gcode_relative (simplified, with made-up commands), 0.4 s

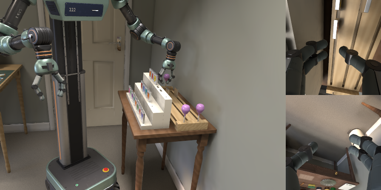R 409 -336 267, 21 0 -98, 0 100 0, 56, tips 0 -37 145, 12 36 146, -12 36 146. L 366 438 168, -6 -13 -99, 48 86 -14, 20, tips 0 19 145, 12 -18 147, -12 -18 147. Base. Camera 1275 -680 630, -65 66 -37, 69 72 6

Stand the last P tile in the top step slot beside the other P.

T1 G91 G1 X-0.1 Y0.5 Z0.2 A0.0 B0.0 C0.0 S56.5
T2 G91 G1 X-0.1 Y0.5 Z-0.1 A0.0 B0.0 C0.0 S20.3
M100 (base) -71.9 44.8 -1.0
